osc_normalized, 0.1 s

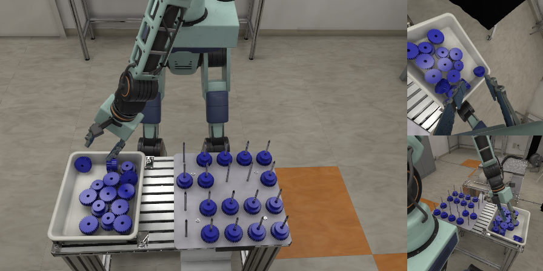R 381 -232 139, -9 -47 -88, -36 -81 47, 55. Base. Camera 958 -6 871, -64 6 -76, 5 100 4

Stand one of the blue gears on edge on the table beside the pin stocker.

[-0.019, -0.089, -0.108, -0.006, 0.006, 0.011, 0.20, 0.000, 0.000, 0.000]
